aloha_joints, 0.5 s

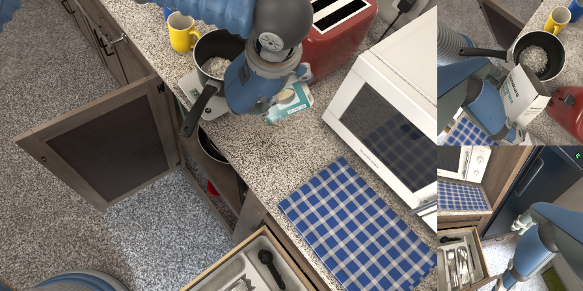R joints 137 5 65 104 94 64 -84, 590 111 700, 0 0 -100, 100 0 0, 154, tips 26 -17 196, 37 167 199, 7 168 200, -22 168 194. L joints 131 65 49 87 95 91 36, 652 714 631, 57 37 -74, 74 15 65, 109, tips 26 -5 198, 42 -140 200, 11 -140 200, -18 -68 90. Torso joints 322. Camera 571 256 1237, -4 43 -90, 99 15 3
[2.293, 1.135, 0.857, 1.516, 1.655, 1.592, 0.632, 0.71, 0.026, -0.005, 0.198, 0.042, -0.140, 0.200, 0.011, -0.140, 0.200, -0.018, -0.068, 0.090, 2.395, 0.084, 1.130, 1.819, 1.645, 1.118, -1.462, 1.00, 0.026, -0.017, 0.196, 0.037, 0.167, 0.199, 0.007, 0.168, 0.200, -0.022, 0.168, 0.194, 0.322]

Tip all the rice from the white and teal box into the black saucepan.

[2.175, 0.900, 0.752, 1.482, 1.509, 1.632, 0.602, 0.61, 0.027, -0.016, 0.199, 0.042, -0.134, 0.200, 0.011, -0.134, 0.199, -0.019, -0.068, 0.091, 2.396, 0.084, 1.132, 1.820, 1.646, 1.118, -1.461, 1.00, 0.026, -0.017, 0.196, 0.037, 0.167, 0.199, 0.007, 0.168, 0.200, -0.022, 0.168, 0.194, 0.322]
